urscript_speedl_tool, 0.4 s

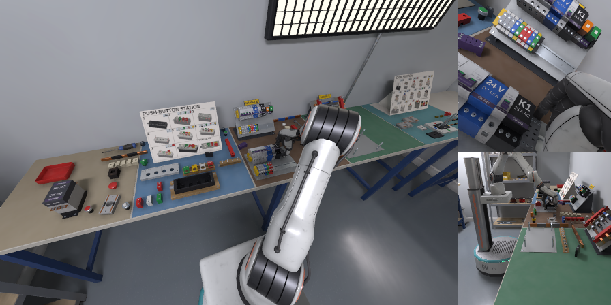R 323 707 727, -5 100 0, -26 -1 97, 40, tips 22 24 177, 21 109 178, 9 62 105, -14 57 94, -30 56 85. Base. Head -19 45. Camera 1588, 0 71 71, 100 0 0

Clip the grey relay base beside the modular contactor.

speedl(in_tool([0.000, -0.002, 0.002, 0.00, -0.09, 0.00]), a=5)
rq_move(178)
set_thumb([0.000, 0.000, 0.000])
set_index([0.000, 0.000, 0.000])
set_middle([0.000, 0.000, 0.000])
set_ring([0.000, 0.000, 0.000])
set_little([0.000, 0.000, 0.000])
set_base([0.000, 0.000, 0.000])
set_head([0.00, 0.00])
